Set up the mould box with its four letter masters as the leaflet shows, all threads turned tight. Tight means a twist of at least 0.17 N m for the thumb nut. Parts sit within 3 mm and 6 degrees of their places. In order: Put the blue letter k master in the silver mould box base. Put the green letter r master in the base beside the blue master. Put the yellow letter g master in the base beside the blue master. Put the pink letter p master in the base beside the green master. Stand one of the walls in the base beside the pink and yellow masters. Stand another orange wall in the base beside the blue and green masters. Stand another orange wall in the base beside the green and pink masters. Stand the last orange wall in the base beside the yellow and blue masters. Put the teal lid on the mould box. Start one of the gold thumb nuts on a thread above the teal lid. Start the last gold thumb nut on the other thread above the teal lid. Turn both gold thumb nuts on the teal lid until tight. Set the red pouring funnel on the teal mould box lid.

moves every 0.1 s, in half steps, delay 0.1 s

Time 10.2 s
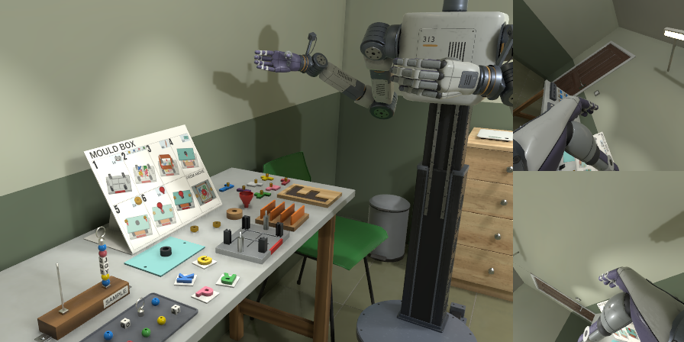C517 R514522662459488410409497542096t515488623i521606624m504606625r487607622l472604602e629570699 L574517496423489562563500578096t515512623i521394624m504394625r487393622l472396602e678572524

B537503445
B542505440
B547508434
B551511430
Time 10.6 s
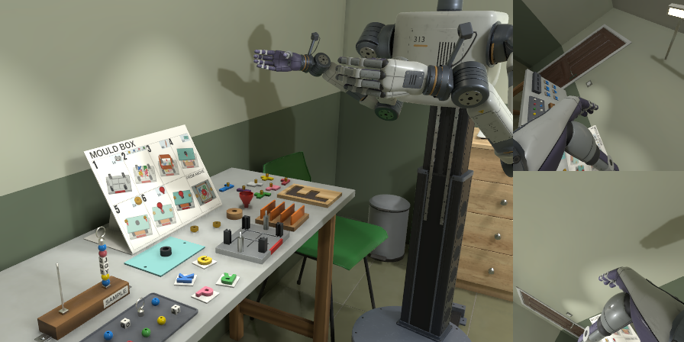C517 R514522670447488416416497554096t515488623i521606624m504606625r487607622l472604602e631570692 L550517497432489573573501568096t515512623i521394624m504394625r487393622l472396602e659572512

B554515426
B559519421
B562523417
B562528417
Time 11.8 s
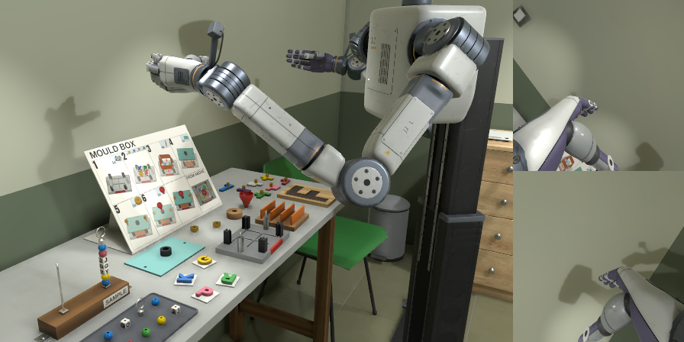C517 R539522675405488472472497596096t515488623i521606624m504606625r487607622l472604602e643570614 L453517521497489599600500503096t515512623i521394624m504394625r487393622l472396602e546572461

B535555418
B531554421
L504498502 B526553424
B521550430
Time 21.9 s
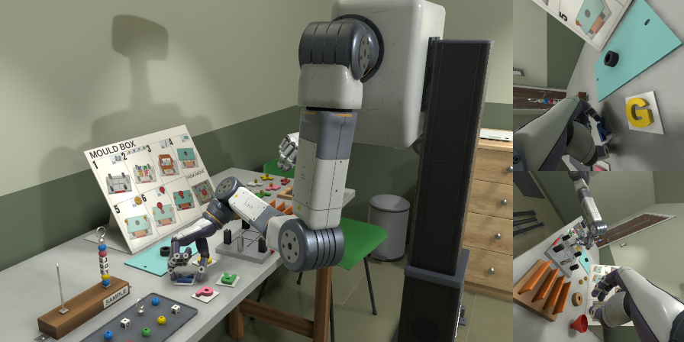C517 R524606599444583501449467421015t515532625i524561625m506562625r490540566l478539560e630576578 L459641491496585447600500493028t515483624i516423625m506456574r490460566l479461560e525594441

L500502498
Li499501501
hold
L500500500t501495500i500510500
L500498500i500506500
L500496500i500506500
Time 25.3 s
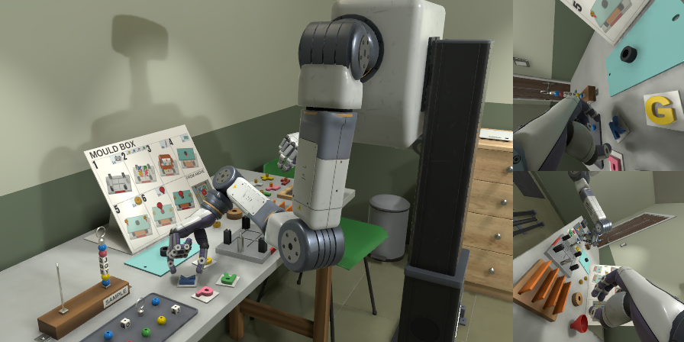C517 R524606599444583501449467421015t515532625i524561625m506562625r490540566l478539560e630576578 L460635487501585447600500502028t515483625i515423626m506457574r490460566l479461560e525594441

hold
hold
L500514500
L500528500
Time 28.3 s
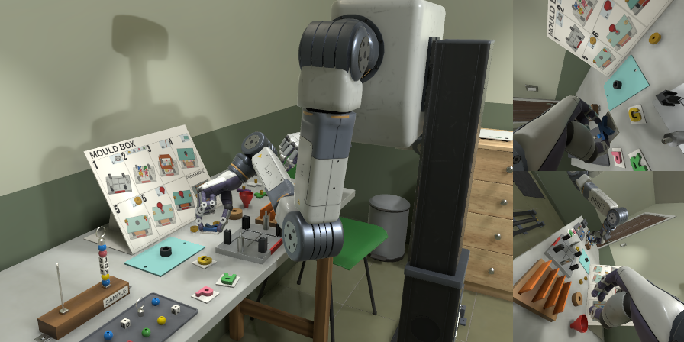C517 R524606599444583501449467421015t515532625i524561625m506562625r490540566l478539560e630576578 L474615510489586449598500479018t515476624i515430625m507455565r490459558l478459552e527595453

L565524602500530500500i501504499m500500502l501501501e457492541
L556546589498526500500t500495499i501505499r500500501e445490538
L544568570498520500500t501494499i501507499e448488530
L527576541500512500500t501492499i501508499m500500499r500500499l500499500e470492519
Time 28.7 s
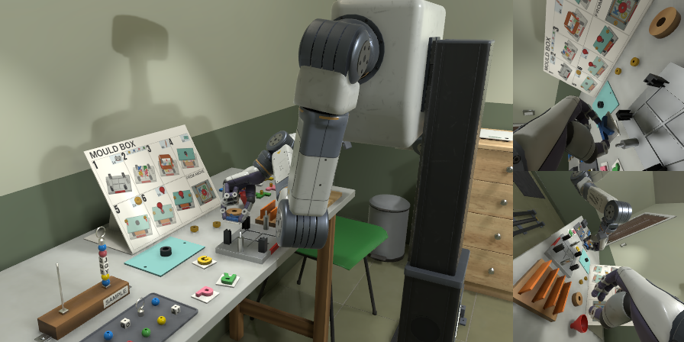C517 R524606599444583501449467421015t515532625i524561625m506562625r490540566l478539560e630576578 L487619530478585452592501460019t515477624i515430625m507456565r490458558l479459553e521593462

L514568518t501491498i501509498m500500498r500499498l500499499e491496505
L504552502t500490498i501510498e500500498
L500536500l500500499e496500498
L498522500t500493499i501506499r500499499e492500499
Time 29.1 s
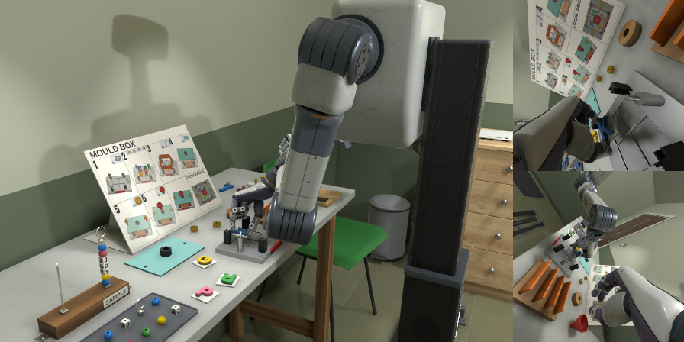C517 R524606599444583501449467421015t515532625i524561625m506562625r490540566l478539560e630576578 L490632535476584452590501456018t515476624i515431625m507455564r490458557l478458552e518592464

L498510500t501496499i501503499
Lm500500501r500500501l501500501
Li500504499m500500502r500501502l501501502
hold
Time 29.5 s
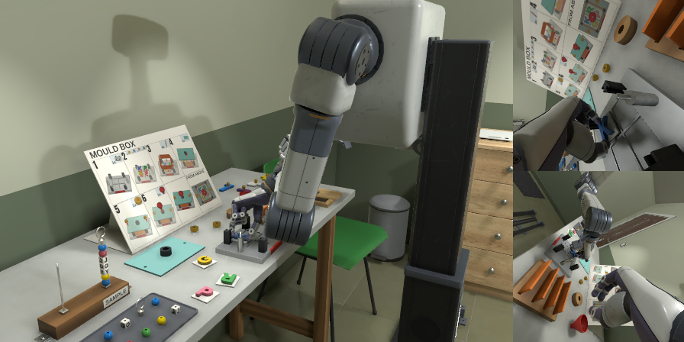C517 R524606599444583501449467421015t515532625i524561625m506562625r490540566l478539560e630576578 L490635535476585453590501456019t515476624i515430625m507455564r490457557l478459552e517592464

hold
L498502498506502497500
L496504496511502495500
L495506493t500497500m500500501r500500501l500500501
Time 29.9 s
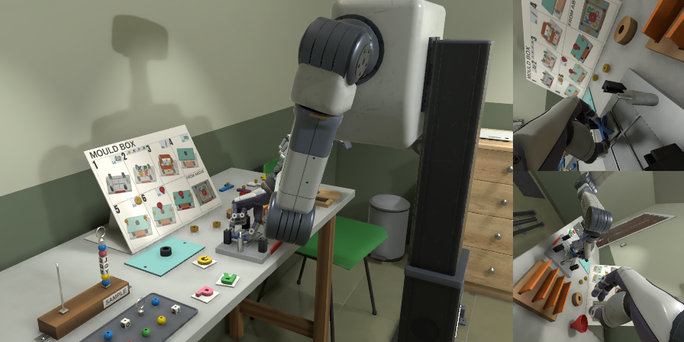C517 R524606599443582501449467421015t515532625i524561625m506562625r490540566l478539560e630576578 L490635535476586454589501455019t515476624i515430625m507455566r490458558l479460553e517592463

L496504496504500498500
L498508498t500494499i501505499
L498510498t500492498i501505499m500500499r500500499l500500499
L498508500t500493499i501504500
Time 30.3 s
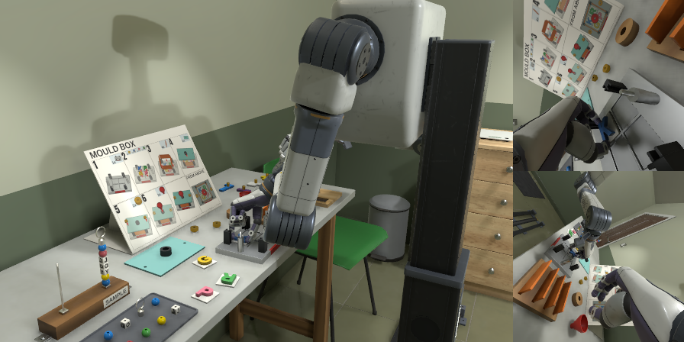C517 R524606599443582501449467421015t515532625i524561625m506562625r490540566l478539560e630576578 L490636535478588458589501455019t515477624i515431625m507456566r490458559l478460554e517592461

Lt501495499
Lt501494499i500505499
Lt502493499i500507498r500500499l500499499
Lt502492499i500508498m500500499r500499498
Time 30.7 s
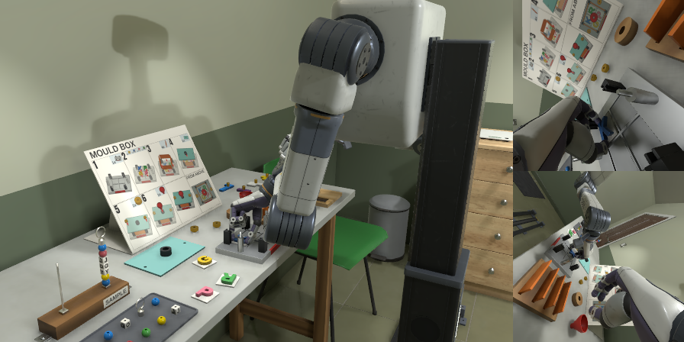C517 R524606599443582501449467421015t515532625i524561625m506562625r490540566l478539560e630576578 L490637535478588458589501455018t514477624i516431625m507456565r490458558l478460553e517592461

L498502498t503490498i501509498m500500498l500499499
L496502498t503489498i501510498
Ll500500499
Lr499500499
Lm500499499
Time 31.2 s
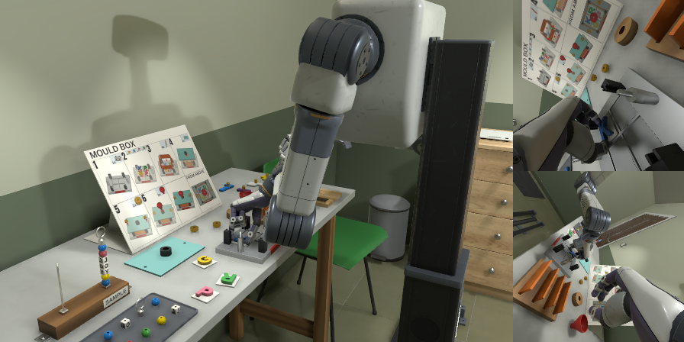C517 R524606599443582501449467421015t515532625i524561625m506562625r490540566l478539560e630576578 L490637535478588458589501454018t514477624i516431625m507456563r490457556l478459551e516592461

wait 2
L496498498
L496496498
L496494498
hold
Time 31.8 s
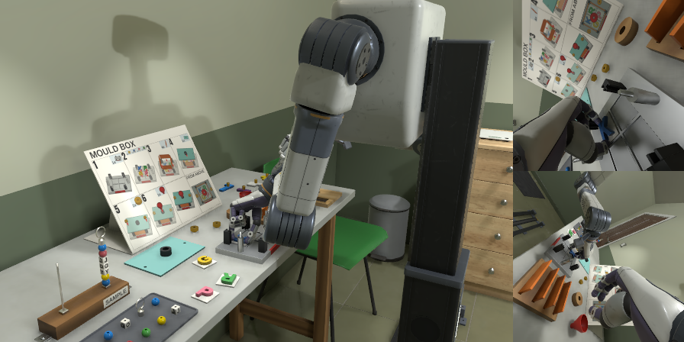C517 R524606599443582501449467421015t515532625i524561625m506562625r490540566l478539560e630576578 L489636535478588458589500454019t515477624i516432625m507455563r489457556l478459551e516592461

hold
hold
L498498500498498502500
L498496500496498502500
L498498500496498502500
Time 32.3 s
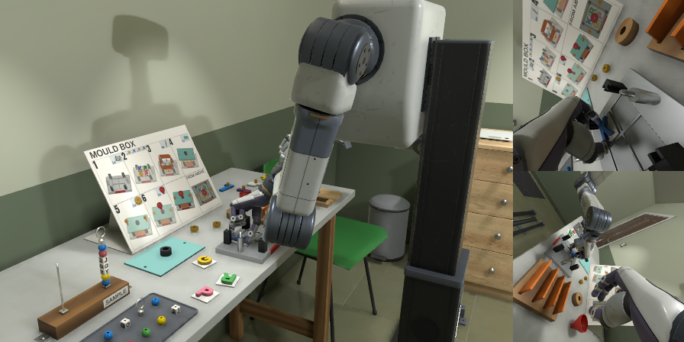C517 R524606599443582501449467421015t515532625i524561625m506562625r490540566l478539560e630576578 L490636535478588457589500454019t515477624i516432625m507455563r489457556l478459551e516592461

hold
L498504500
L498508500
hold
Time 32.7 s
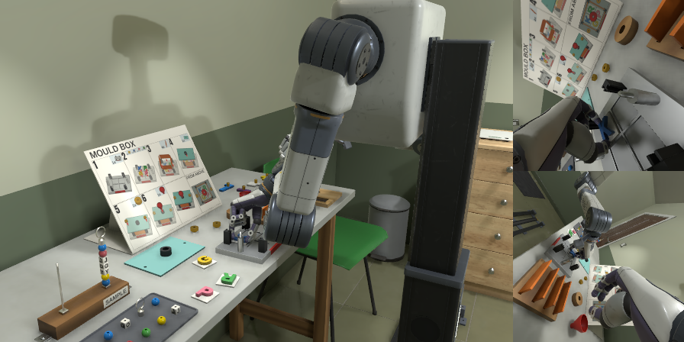C517 R524606599443582501449467421015t515532625i524561625m506562625r490540566l478539560e630576578 L490636535478587456589500455019t515477624i516432625m507455563r489457556l478459551e517592462

hold
L498502498
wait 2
Lt501495499i500504499
Lt501500500i500501500
Lt500502500i500498500
Lt500504500i500495500
Lt500505500i500493500m500501503r500501502l500500501
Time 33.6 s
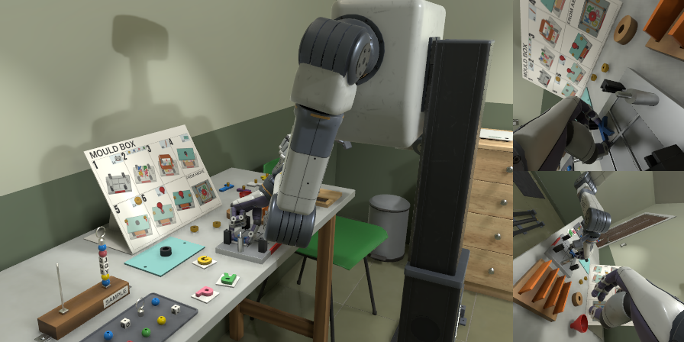C517 R524606599443582501449467421015t515532625i524561625m506562625r490540566l478539560e630576578 L490637535478587456589500455021t515479624i516431625m507455563r489457556l478459551e517592462

Lt500505500i499491501m500501506r500501504l501503503
Li499490501l501502505
Lt500501500i498489501m500500506r500501506l501501503
Li498488501m500500505l501500502
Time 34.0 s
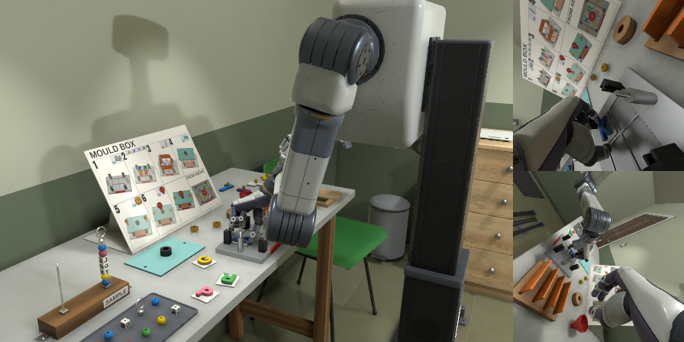C517 R525606599443582501449467421015t515532625i524561625m506562625r490540566l478539560e630576578 L490637535478587456589500455026t515484624i516429625m507456569r490459561l478461555e517592462

Li498487501m500501505r500501504l501500502
L494498499i498487501r500501503
L494496499i498486500r500500502l500500502
L492480499i498485500l500500502
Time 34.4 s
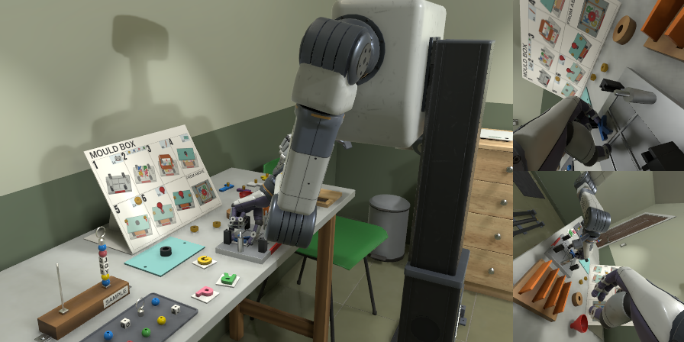C517 R525606599443582501449466421015t515532625i524561625m506562625r490540566l478539560e630576578 L490637535478587456589500455027t515484624i516427625m507457574r490460565l479461557e517592462

L492458499r500500501
L494434485502510496500i498495500l501500502
L495424459505532491500e458498429
L492432433510552487500i498496500e441494380
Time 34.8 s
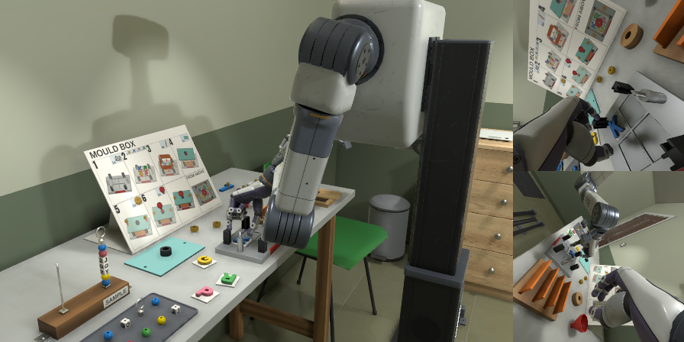C517 R525606599443582501449466421015t515532625i524561625m506562625r490540566l478539560e630576578 L490628534477588457587499451031t515484624i515419625m507457574r490460566l479461559e516592461

L496452417512564485500i500503500e437480350
L498474413510570487500i501506500e439464336
L500488415507570491500i501506500e437440336
L500498417507572495500i501504500e434418337
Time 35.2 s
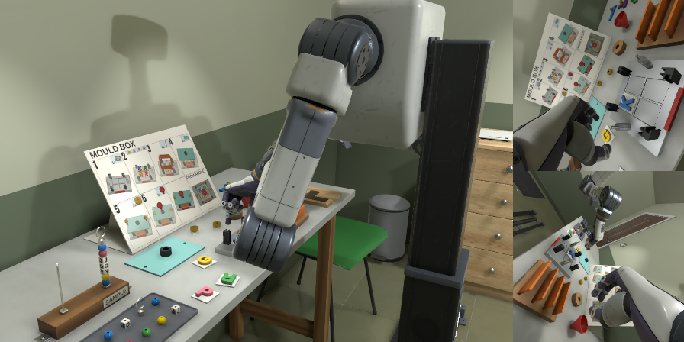C517 R524606599443582501449467421015t515532625i524561625m506562625r490540566l478539560e630576578 L488620519470592475558497418030t515484624i514420625m507457574r490460566l479461560e504589434

L500506417506572497500
L498516415506574501500
L498526415504572502500
L497538419503568506500
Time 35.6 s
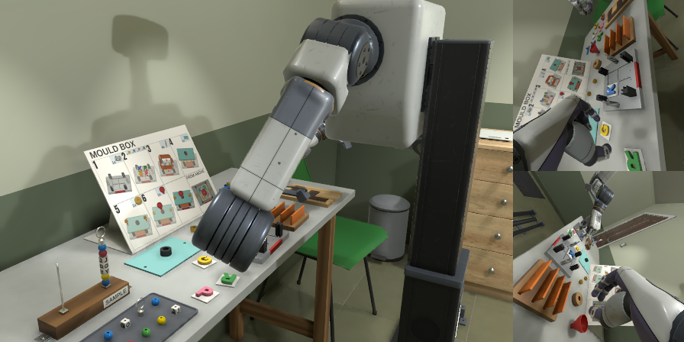C517 R524606599443582501449466421015t515532625i524561625m506562625r490540566l478539560e630576578 L488621503463593495512500401029t515484624i515423625m507457574r490460566l479461560e491570404

L498552429501560508500
L496558445501546508500
L498554468502528504500
L499538488
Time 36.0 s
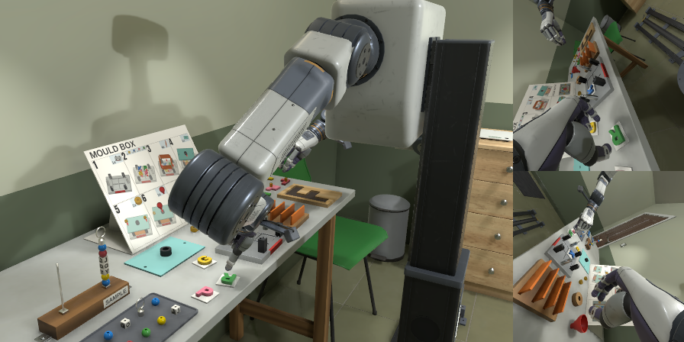C517 R524606599443582501449467421015t515532625i524561625m506562625r490540566l478539560e630576578 L487631491459591511475500403029t515484624i515423625m507457574r490460566l479461560e487552389

L500522496500504500500
hold
L500500500
hold
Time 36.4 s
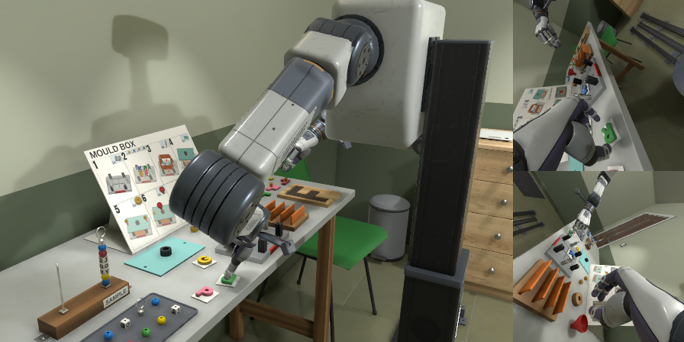C517 R524606599444583501449467421015t515532625i524561625m506562625r490540566l478539560e630576578 L487634490460591512472500404029t515484624i515423625m507457574r490460566l479461560e487552389

L500502500
L500514500
L500528500
L500534500500498500500
L500530502
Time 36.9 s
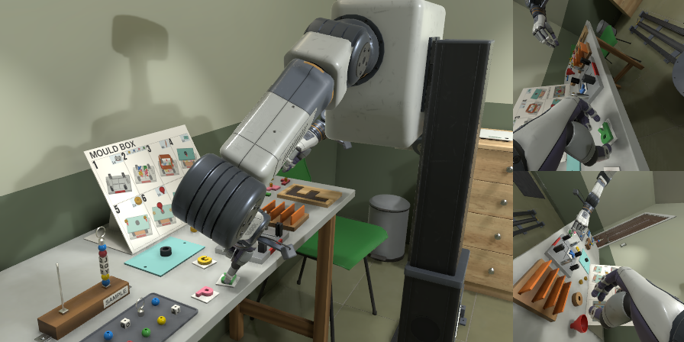C517 R524606599444583501449467421015t515532625i524561625m506562625r490540566l478539560e630576578 L487639490459591512472500404029t515484624i515423625m507457574r490460566l479461560e488555390

L500516502
L500506500
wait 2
L500498500t500490500i500505500
L500496500
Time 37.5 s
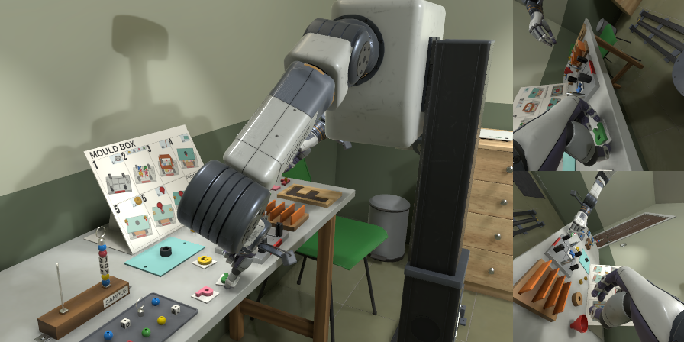C517 R524606599443582501449467421015t515532625i524561625m506562625r490540566l478539560e630576578 L487641490459591512472500404029t514484624i515423625m507457574r490460566l479461560e489556391

Lt500496500i500505500
Lt501497500i500505500
Lt500501500i500505500
Lt501499500i501502500
Lt501495499i501505499m500500499r500500498l500500499
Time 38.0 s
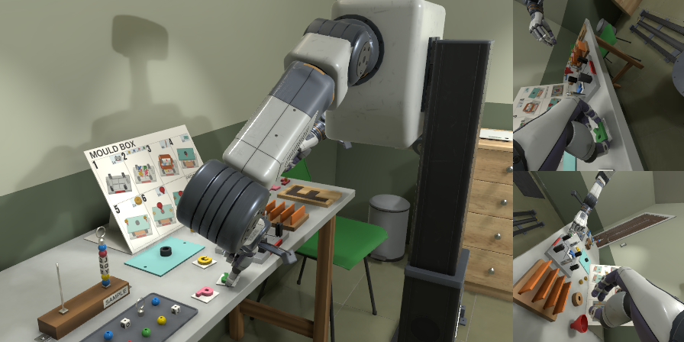C517 R524606599443582501449467421015t515532625i524561625m506562625r490540566l478539560e630576578 L487640490459591512472500404020t514478624i515429626m507457574r490460566l479461560e489556390

L500496500t501489498i501508498m500500497r500500497l500500497
L500476500i501509498l501500497
L500450504498502498500t501489498i501510498m500500497r500500497
L500418520496516496500m500500497r500500497l501499497
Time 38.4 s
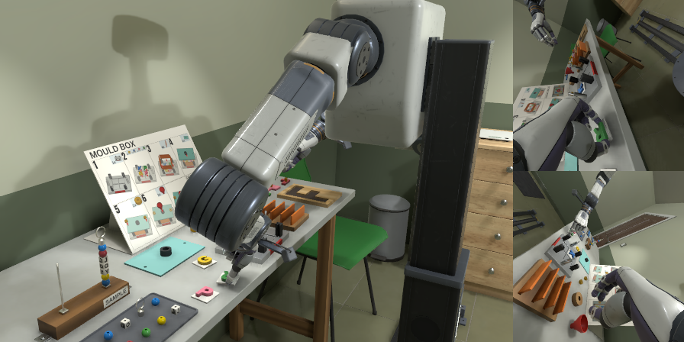C517 R524606599444583501449467421015t515532625i524561625m506562625r490540566l478539560e630576578 L487637490460591512472500404018t515476624i515430625m507457571r490460564l479461557e489555390

L502404538493534493500m500500497
L504416553489550491500t500489498i501511498m500500497r500500497l500500498
L507438561489558489500m500500497r500499497l500500498
L508460567489562487500m500500497l500500498
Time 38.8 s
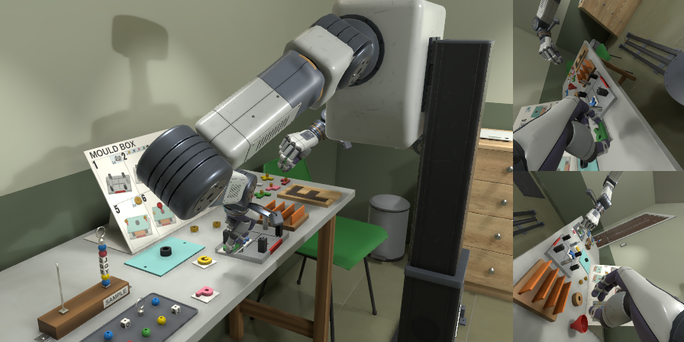C517 R524606599444583501449467421015t515532625i524561625m506562625r490540566l478539560e630576578 L488621498467593516450497413017t515476624i515430625m507457567r490460560l479460554e476545394

L508468571491568487500m500500497r500499497l500499498
L506478573495570489500
L505484575499572492500
L507492577501572492500t501489497m500499499r500499499l500499499
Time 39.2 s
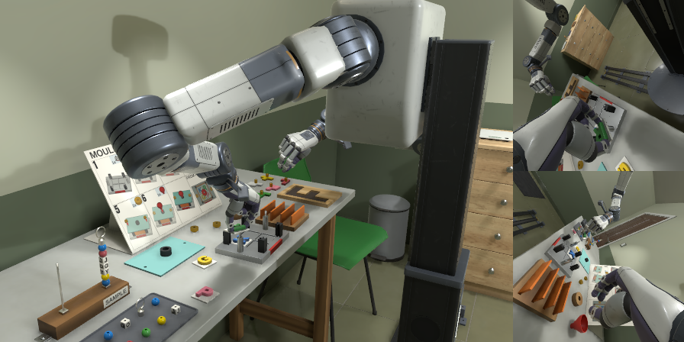C517 R524606599444583501449467421015t515532625i524561625m506562625r490540566l478539560e630576578 L490616511482596522417498444017t514476624i515430625m507457564r490459557l478459552e460538413

L507496575503572492500
L507502575507570493500
L509506576511572495500m500499499r499499499
L510516574514570498500t501490498i501510498e505530613
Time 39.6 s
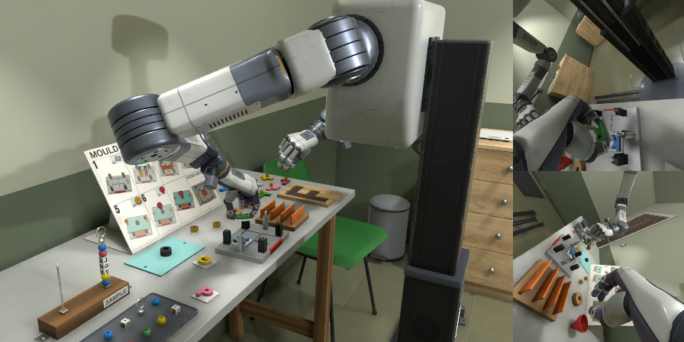C517 R524606599444583501449467421015t515532625i524561625m506562625r490540566l478539560e630576578 L492615527500596530401503489018t515475624i515430625m507456563r490458557l478459551e454540436

L509526576516570500500t501493499i501507499e512528618
L508546567516562500500t501496499i501505499m500500501r500500501l501500501e524534609
L507568559516554502500m500501503r500500502e535544599
L504572537512536501500l501501502e534540568
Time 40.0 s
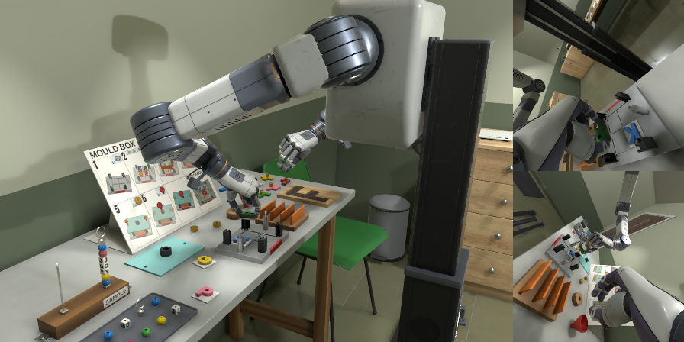C517 R524606599444583501449467421015t515532625i524561625m506562625r490540566l478539560e630576578 L495624542517591536408502538019t515476624i515430625m507455564r490458557l479458552e458549463

L500562516t500493499e526532537
L498546502i500506499e516520514
L500534498t500492499i500507499
L500518500m500500499r500500499l500500499
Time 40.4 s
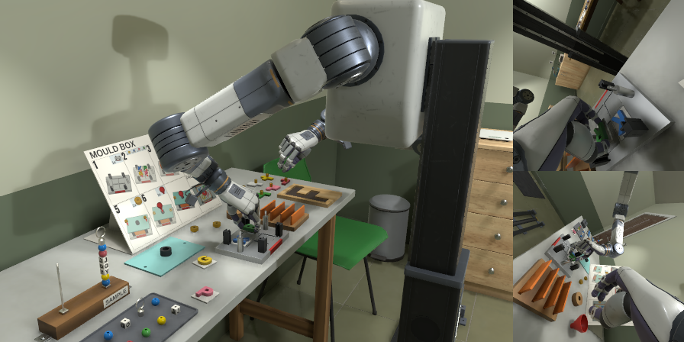C517 R524606599444583501449467421015t515532625i524561625m506562625r490540566l478539560e630576578 L495634544520591538411501545018t515476624i515430626m507456565r490458558l479459553e462554468

Lt500494499i501507499
Lt500495499i501505499
L500500500m500500501r500500501l500500501
Lm500500502
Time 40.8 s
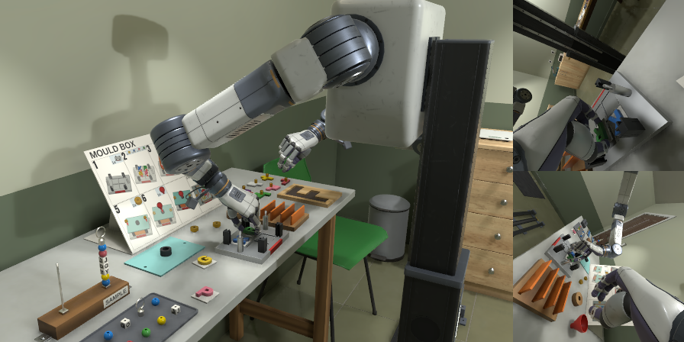C517 R524606599444583501449467421015t515532625i524561625m506562625r490540566l478539560e630576578 L495635544519591538410501545018t515476624i515430626m507456565r490458558l478459552e463555468

L498500500502502500500l501500501
L496504504504502496500
L491506505506502497500
L495506505504502496500
L496504502
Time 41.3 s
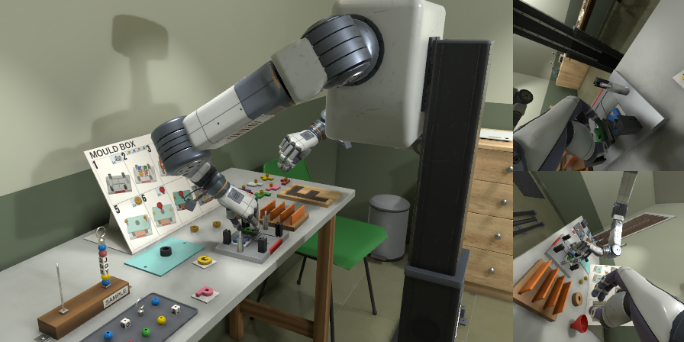C517 R524606599444583501449467421015t515532625i524561625m506562625r490540566l478539560e630576578 L494636545521589540411501546018t515476624i515429626m507456566r490458559l479459553e464556469

L500506500
L500508500
L500506500
hold
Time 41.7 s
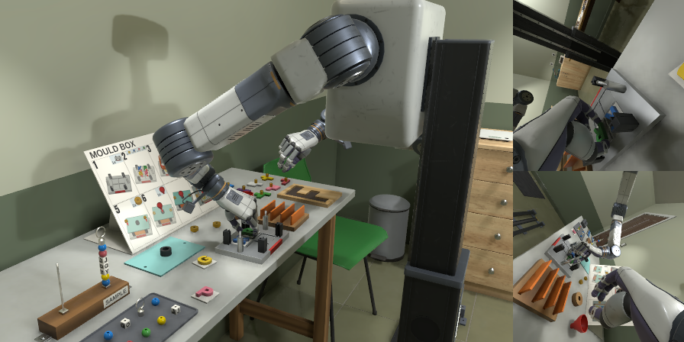C517 R524606599444583501449467421015t515532625i524561625m506562625r490540566l478539560e630576578 L494637545522589540411501546018t515476624i515429626m507456566r490458559l479459553e464556469

Li501506499
Li501507499
Lt501494499
Lt500497500i500503500
Lt500501500i500499500
Lt500503500i500497500
Lt500505500i500495500
Lt501507500i500494500m500500503r500500502l500500502
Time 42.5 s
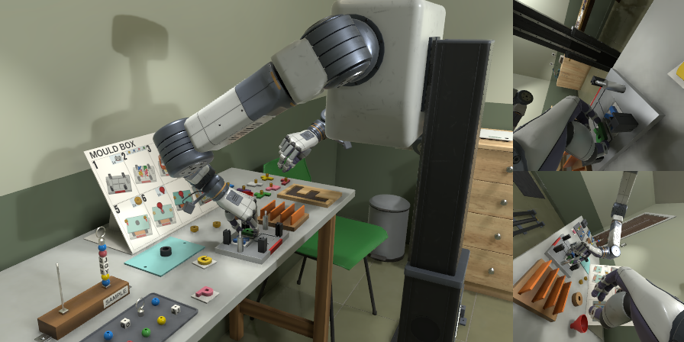C517 R524606599443582501449467421015t515532625i524561625m506562625r490540566l478539560e630576578 L494637545522589540411501546022t513478624i515427626m507456566r490458559l479459553e464556469

Lt502507500i501494500m500501505r500501505
Lt502506500i500498500m500500505
L500502500t502505500m500500504r500502503l500500502
L500500500m500500503r500501503
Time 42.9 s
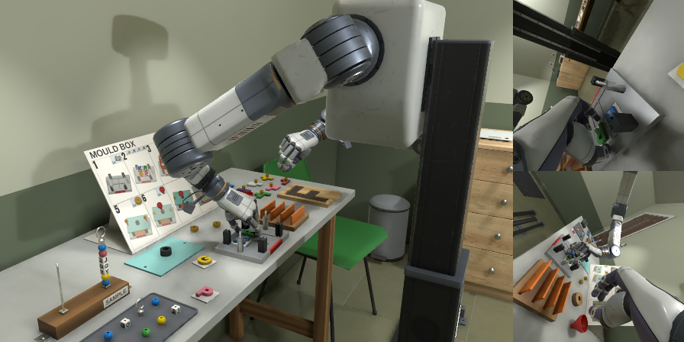C517 R524606599443582501449467421015t515532625i524561625m506562625r490540566l478539560e630576578 L494637545522589540411501546030t514484624i515422626m507456571r490459563l478459555e464556469

L500496500t502503501i500501500r500500502l500500502
L500480500t503502501r500500502
L500460500t501499501l500500501
L495448495493484495500t499497500
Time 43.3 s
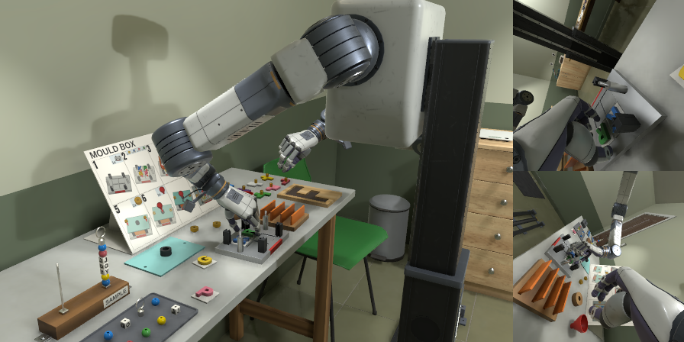C517 R524606599444583501449467421015t515532625i524561625m506562625r490540566l478539560e630576578 L494635545522589540411501546032t516487625i515423626m507457574r490460566l478459558e464556468

L487448486483462490500l500501501e476476461
L480460478476444485500e476480445
L479472475474436483500t500499500e481486439
L479482473474434485500l501500501e488492434
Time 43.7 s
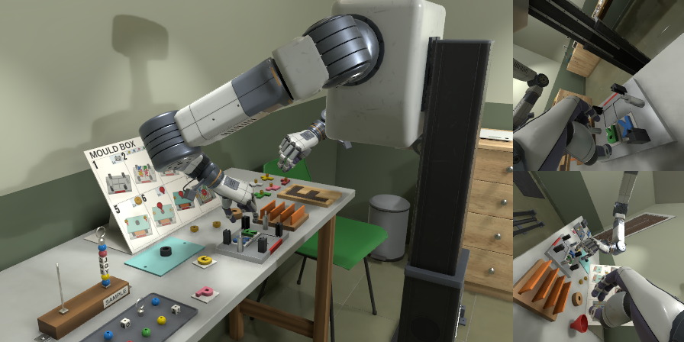C517 R524606599443582501449466421015t515532625i524561625m506562625r490540566l478539560e630576578 L491625541517593533402513514029t515484625i515423626m507457574r490460566l478460559e458551458

L479486473475434487500e489490434
L479490473475432489500l501501501e492488433
L479494475477430489500e491482437
L479496475479430492500e491474439
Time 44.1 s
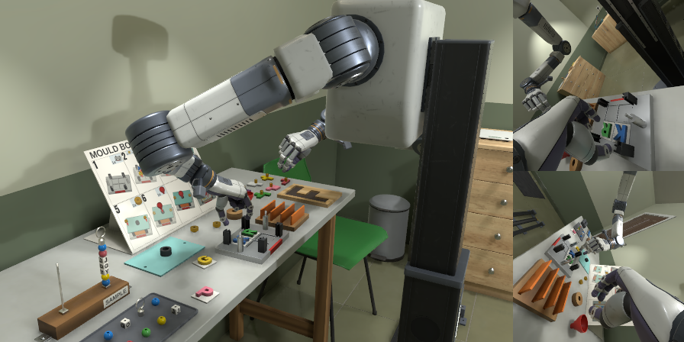C517 R524606599443582501449467421015t515532625i524561625m506562625r490540566l478539560e630576578 L487623537512596525406519473029t515484625i515423626m507457574r490460566l479461560e457549449

L479496473479430493500
L479498473480430496500
L479500475480430498500
L482500478484436500500
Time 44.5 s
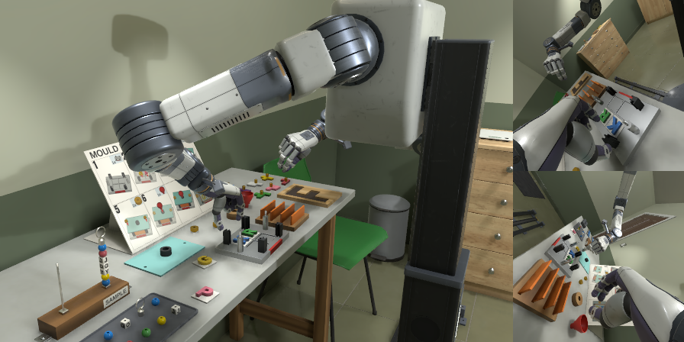C517 R524606599443582501449467421015t515532625i524561625m506562625r490540566l478539560e630576578 L482623531506599515430515430029t515484625i515423626m507457574r490460566l479461560e455544438

L484500482488444501500
L488500482490450501500e494476483
L490502483490452501500e517524460
L486504482488446503500e539564442
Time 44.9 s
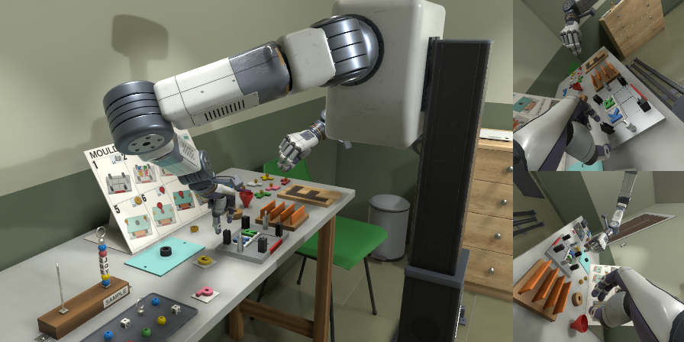C517 R524606599443582501449466421015t515532625i524561625m506562625r490540566l478539560e630576578 L479623527501600508461507408029t515484625i515423626m507457574r490460566l479461560e452535434

L480506478487438505500
L477508475487434509500
L477508475489430511500
L476510477490428513500
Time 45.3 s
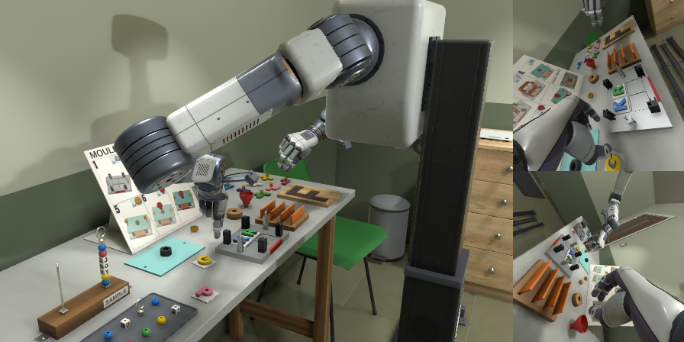C517 R524606599443582501449467421015t515532625i524561625m506562625r490540566l478539560e630576578 L476624522496600498501498400029t515484625i515423626m507457574r490460566l479461560e460548423

L476514477492426515500
L478518477492428517500e537558510
L481522476492430517500e534554520
L482526480494438517500e531550526
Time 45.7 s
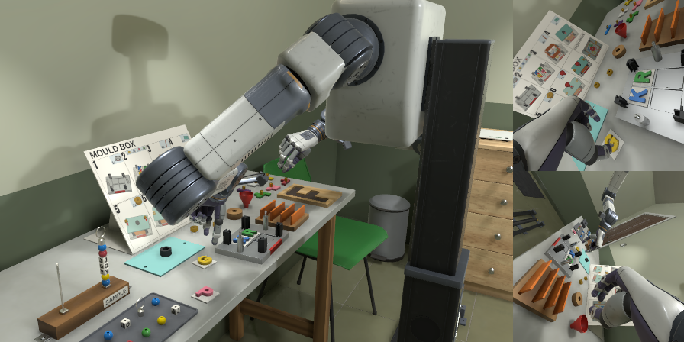C517 R524606599443582501449467421015t515532625i524561625m506562625r490540566l478539560e630576578 L471627517489599489548496413029t515484625i515423626m507457574r490460566l479461560e469559421

L484530482494446515500
L489534487495462511500
L495532491497476508500
L498522498
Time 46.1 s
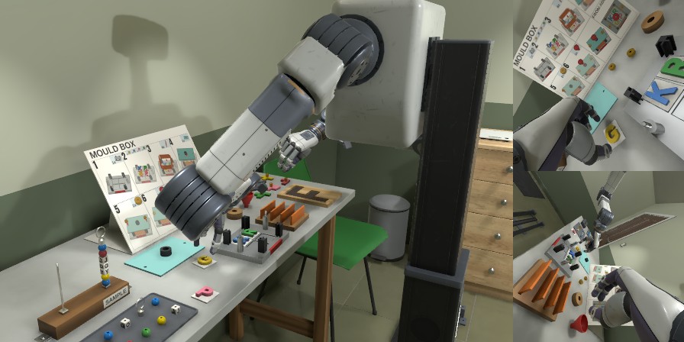C517 R524606599444583501449467421015t515532625i524561625m506562625r490540566l478539560e630576578 L468632514485597482574499433029t515484625i515423626m507457574r490460566l479461560e474568425

hold
hold
hold
L500514500
L500528500
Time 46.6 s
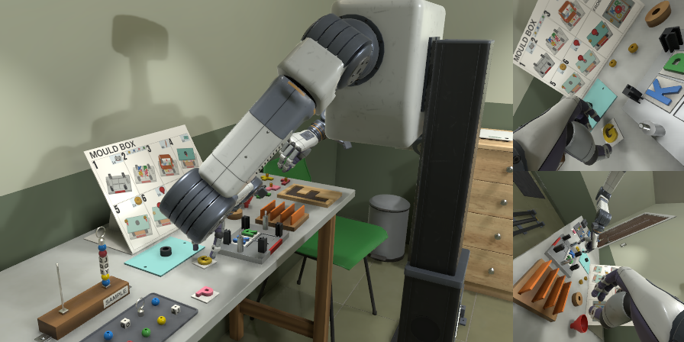C517 R524606599444583501449467421015t515532625i524561625m506562625r490540566l478539560e630576578 L467634514485597482576500435029t515484625i515423626m507457574r490460566l479461560e476570426

L502536498
L502530498
L500518500
L498506500500500502500
